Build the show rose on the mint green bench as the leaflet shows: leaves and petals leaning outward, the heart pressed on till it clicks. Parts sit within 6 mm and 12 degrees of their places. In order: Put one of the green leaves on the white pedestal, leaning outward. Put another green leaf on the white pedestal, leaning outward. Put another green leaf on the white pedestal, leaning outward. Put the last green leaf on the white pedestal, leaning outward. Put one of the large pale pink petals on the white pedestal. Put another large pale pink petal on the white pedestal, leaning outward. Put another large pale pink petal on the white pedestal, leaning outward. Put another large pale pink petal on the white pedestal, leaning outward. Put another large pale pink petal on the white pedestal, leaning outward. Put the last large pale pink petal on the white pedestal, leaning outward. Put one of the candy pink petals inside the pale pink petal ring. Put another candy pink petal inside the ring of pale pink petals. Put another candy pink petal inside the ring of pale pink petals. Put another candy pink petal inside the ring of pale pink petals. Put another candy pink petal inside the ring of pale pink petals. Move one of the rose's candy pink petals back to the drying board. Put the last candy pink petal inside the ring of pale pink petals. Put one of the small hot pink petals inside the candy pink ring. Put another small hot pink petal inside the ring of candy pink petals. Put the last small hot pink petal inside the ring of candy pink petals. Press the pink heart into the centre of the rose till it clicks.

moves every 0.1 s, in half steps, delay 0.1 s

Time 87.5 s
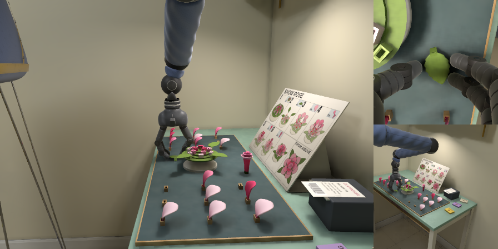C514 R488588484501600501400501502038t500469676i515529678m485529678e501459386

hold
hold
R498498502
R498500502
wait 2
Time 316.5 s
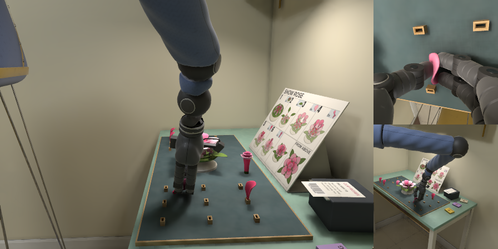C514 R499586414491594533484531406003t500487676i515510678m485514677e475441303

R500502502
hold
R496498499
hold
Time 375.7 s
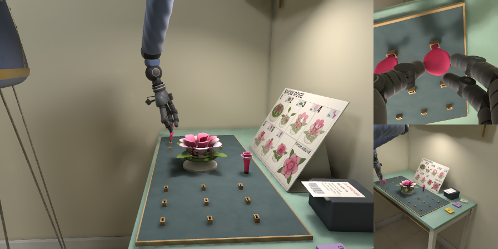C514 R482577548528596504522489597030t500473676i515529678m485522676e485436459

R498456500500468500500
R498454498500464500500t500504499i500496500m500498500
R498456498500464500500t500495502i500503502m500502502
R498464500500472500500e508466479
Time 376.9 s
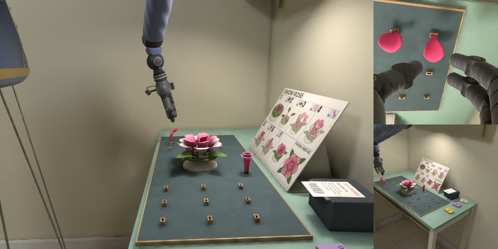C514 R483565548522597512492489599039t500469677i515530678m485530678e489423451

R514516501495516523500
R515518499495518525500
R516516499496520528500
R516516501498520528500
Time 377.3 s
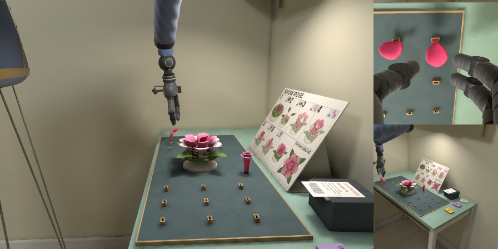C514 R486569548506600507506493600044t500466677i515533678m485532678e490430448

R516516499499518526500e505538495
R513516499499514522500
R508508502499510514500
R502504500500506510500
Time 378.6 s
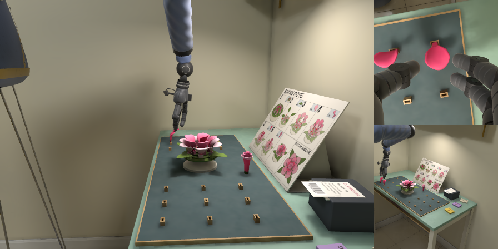C514 R489576548485599506521497598044t500466677i515532678m485532678e491442446

R495516503500498502500
R496512501
R496508501
R498504502
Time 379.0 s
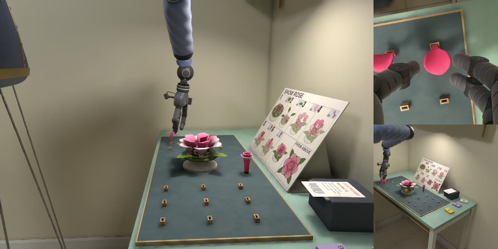C514 R489580549483598506520498598044t500466677i515532678m485533678e490445447

R498502500
R498500500
hold
hold
Rt500505500i500496500m500495500
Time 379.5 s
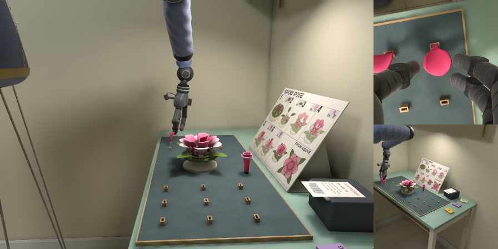C514 R489580549483598506520498598044t500466677i515532678m485532678e490446447

R498498502
Rt500505500i500496500m500495500
Rt500505500i500496500m500495500
Rt500502500i500499500m500499500
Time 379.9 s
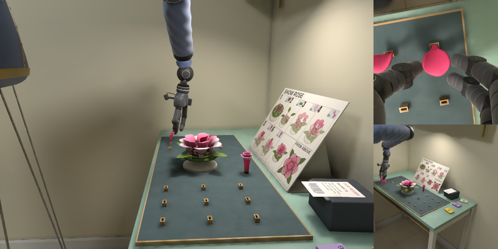C514 R489580549483598506520498598036t500471677i515529678m485528678e490446447

Rt500504499i500497499m500498499
Rt500504498i500495499m500498499
Rt500506498i500493498m500496499
hold
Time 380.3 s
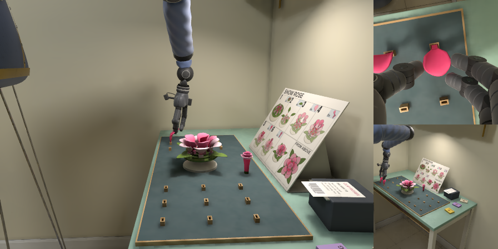C514 R489580549483598506520498598033t500472676i515530678m485525677e490446447

hold
Rt500505499i500492499
hold
Ri500492498m500499500
Rt500506499i500491498
hold
R496498501499500496500
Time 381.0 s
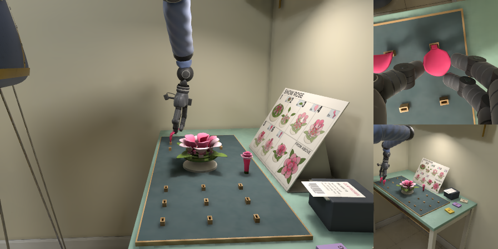C514 R489580549483598506520498598030t500473676i515529678m485522677e490446447

R494496501500500490500
R488494499501502484500
R484492499501502478500
R484490501500502473500e493478521
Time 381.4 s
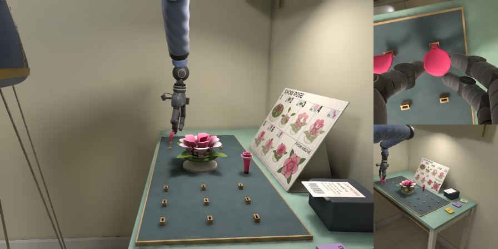C514 R488580548492599506521496598030t500473677i515530679m485522677e490444447

R481490502498504471500e487476530
R481492502498504473500e486482530
R481492502498502473500
R484492501499502475500
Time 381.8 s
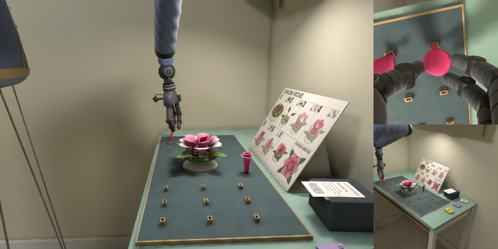C514 R485578549512599505522492597030t500473677i515530679m485522677e489439451

R485490501500502482500
R490486500499500487500
R494484499498500491500
R496484499499500494500
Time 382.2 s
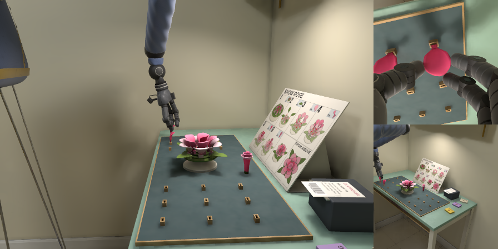C514 R483576549524597505521490597030t500473677i515530679m485522677e486436456

R496484501
R498488502
hold
hold
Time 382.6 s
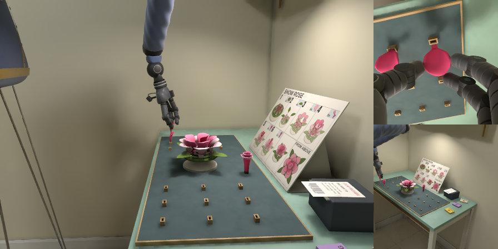C514 R483574549526596505521490597030t500473677i515530679m485522677e486434457

hold
R496480499500490500500
R496464499500480500500e508466483
R498454498500470500500e510458480
R500456498500466500500e512460474
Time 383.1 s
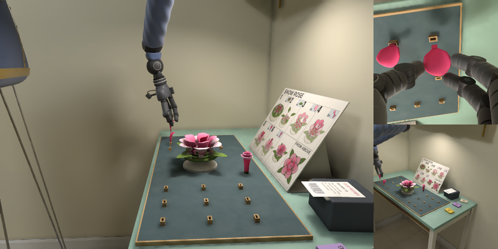C514 R483569549526596507511489599030t500473677i515530679m485522677e487430455

R500456498500464500500e509456475
R498458500500464500500
R500454500500462498500
R498456500500462500500
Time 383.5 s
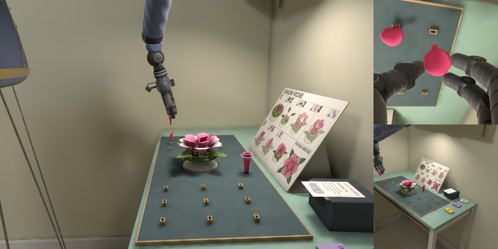C514 R483560549523596514484490598030t500473677i515530679m485522677e488420450

R498456500500464500500
R499456496500464500500
R502460490500464500500e510464461
R504464482500462500500e511464457
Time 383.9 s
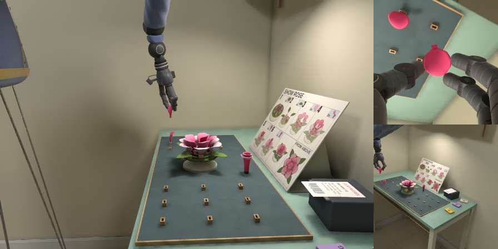C514 R483551548519596520458490590030t500473677i515530679m485522677e490412444

R508472473500462500500e513468450
R507482465502464500500
R510490461502464500500
R510494461500464500500
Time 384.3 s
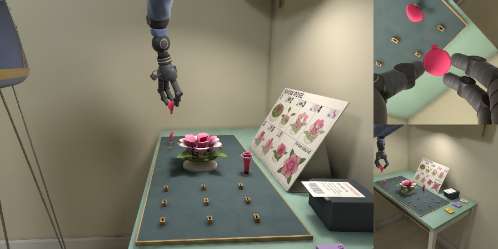C514 R485546542514596525435489575030t500473677i515530679m485522677e493404433

R510498461500464502500
R510498461500464502500e513492450
R511498459500464500500e510488453
R508498461500462500500e507488459
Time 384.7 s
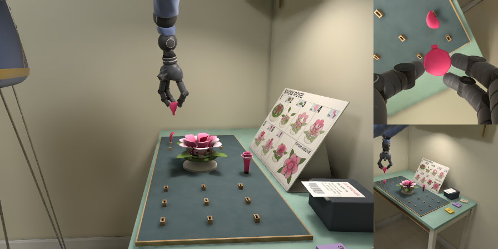C514 R487546533506596528417489554030t500473677i515530679m485522677e496402422

R510500461500462500500
R510498461502464500500
R513498460500464500500
R510498461500464500500e510508455
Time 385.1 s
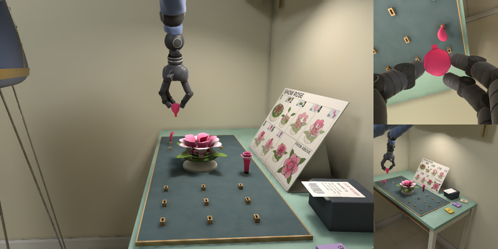C514 R490546524498596530405489529030t500473677i515530679m485522677e497399413

R510496463500464500500e513522450
R510498461500464502500e512520453
R510498461500464502500e509516459
R510498461500462500500e509522459
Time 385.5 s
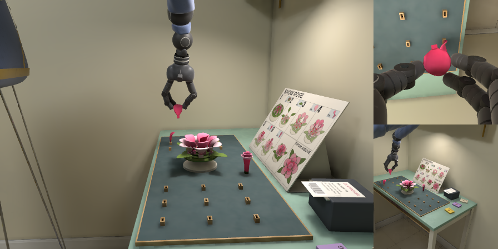C514 R492546515490595528401489502030t500473677i515530679m485522677e499400403

R508500463500462500500t500505499i500490497m500499500e507518467
R510498463500464500500e506516473
R508498463500464502500e505520475
R510498461500464502500
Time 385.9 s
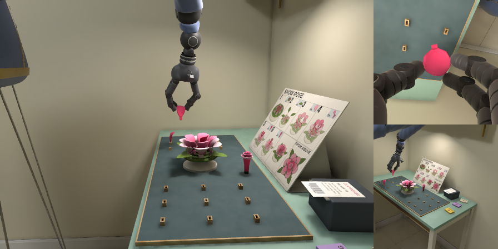C514 R495546507482595525404489474030t500473677i515529678m485521677e500403395

R510496461500464500500
R509496465500464500500e501500488
R507498465500464500500e503512486
R510498463500464502500e502508490
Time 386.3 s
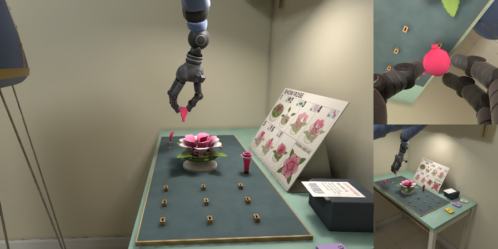C514 R497546498476595520415489449030t500473677i515529678m485521677e500403391

R510498461500464502500e502506492
R510498463498464500500e503512497
R508498463498462500500e502504502
R508496463498464500500e501502506
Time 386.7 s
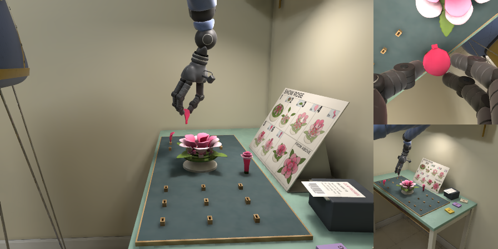C514 R499546490471595513432489428030t500473677i515529678m485521677e501404388

R510498463500464500500e501506504
R508498463500462502500e500502508
R508498463498462502500e500502508
R507496465498464500500e502512509
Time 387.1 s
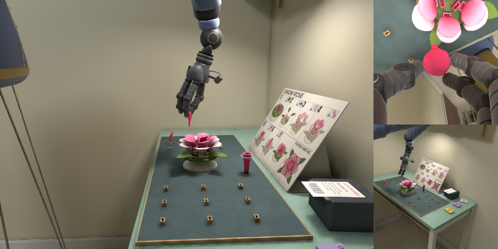C514 R502546481468594504455489412030t500473677i515529678m485521677e500404388

R507498465498464500500e503514505
R508498463498464500500e503510507
R508500463498462502500e501504513
R507498465498462502500e501506513
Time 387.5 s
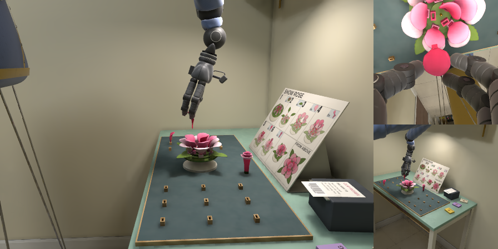C514 R504546472468595495480488403030t500473677i515529678m485521677e501405388

R507502467498464500500e501510513
R506504471498464500500e500504518
R502506482498470500500e499496526
R499506496500478500500
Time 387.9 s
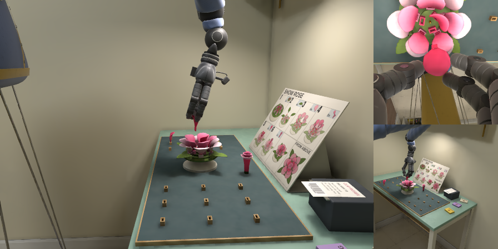C514 R506547465470594486507488401030t500473677i515529678m485521677e501405389

R498504500500488500500
R498498502498496500500
hold
hold
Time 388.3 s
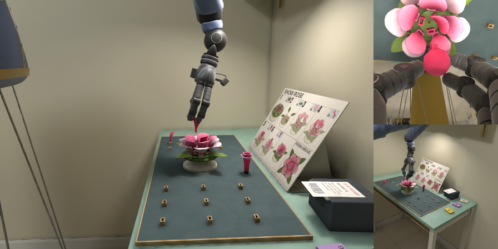C514 R506548465471594484514487402030t500473677i515529678m485521677e500404392

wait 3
R495498503
hold
hold
R498496502
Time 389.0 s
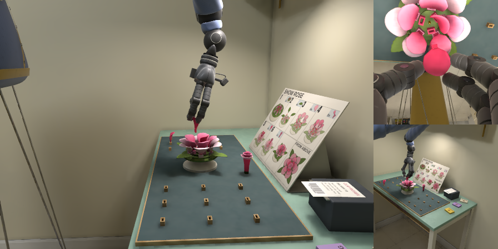C514 R506548465471594484514487402030t500473677i515529678m485521677e500404393

hold
R498500502
R498508502502500500500
R498522502e506530499
R498536500e510552492
R498542500502500500500e510558490
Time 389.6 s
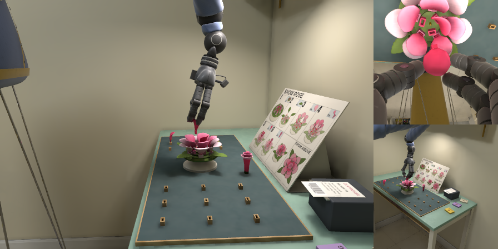C514 R506550465470594484514488402030t500473677i515529678m485521677e501407392

R500540500e508550500
R498530502
R496520501
R498512502
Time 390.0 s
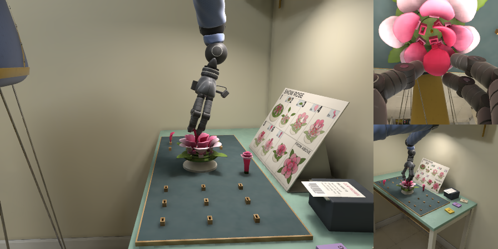C514 R506559465470594485514489402030t500473677i515529678m485521677e503416392

R498510502
R498512500
R498512500
R498510502
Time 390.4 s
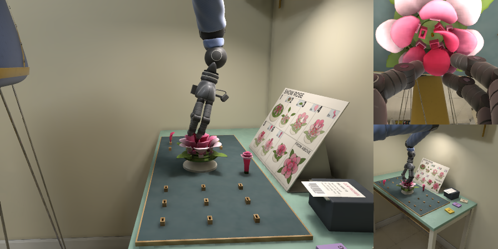C514 R507562465470594485514489402030t500473677i515529678m485521677e503418392

hold
R498500502
hold
hold
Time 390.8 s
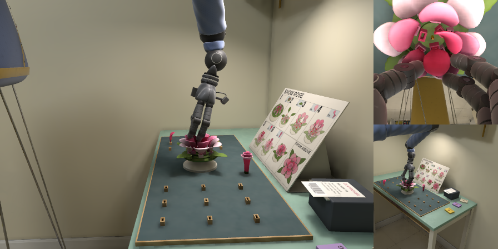C514 R507564465470594485514489402030t500473677i515529678m485521677e503420392

hold
R498496502
R498492502
R496486501
R496482501
R498482502
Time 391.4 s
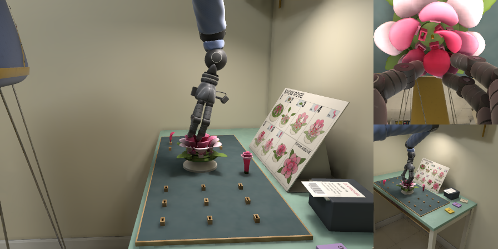C514 R506563465470594485514489402030t500473677i515529678m485521677e503419392

R498482500
R498486500
R498490502
hold
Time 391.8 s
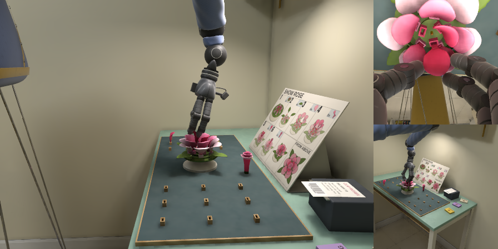C514 R507560465470594485514489402030t500473677i515529678m485521677e503417391

hold
hold
R496498499504500501500
R496500499508500500500
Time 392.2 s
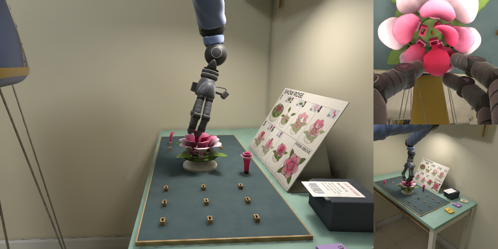C514 R507560465470594485514489402030t500473677i515529678m485521677e503417391

R497506495511500496500
R497508497513500497500
R496508499511500498500
R496510501
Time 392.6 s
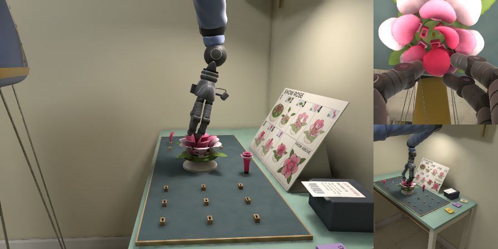C514 R506561464471596493514497401030t500473677i515529678m485521677e503418384

R498510502502500498500
R498510502
R498506502t500505498i500497500m500499500
R498502502t500497501i500503502m500504501
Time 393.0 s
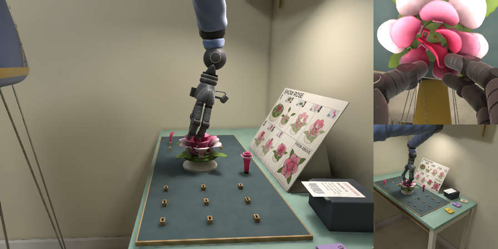C514 R506564464472596495515499401021t500478676i515520676m485521677e503420382

Ri500504502
Ri500504502
hold
Ri500501500
R498496502
